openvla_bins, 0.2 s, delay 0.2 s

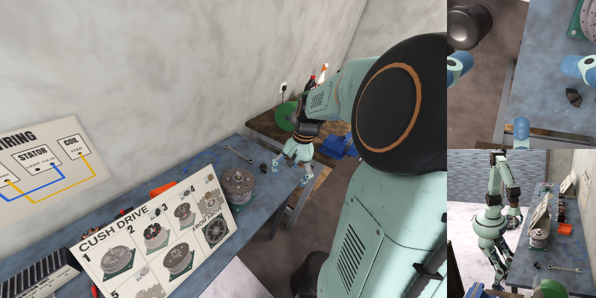R 246 85 612, 1 78 62, -43 -56 71, 86, tips 0 -56 147, 42 24 147, -42 24 147. Base. Camera 1534, 0 -78 -62

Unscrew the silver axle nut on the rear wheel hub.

97 122 136 129 186 177 93 128 134 128 123 125 128 133 125 128 128 128 128
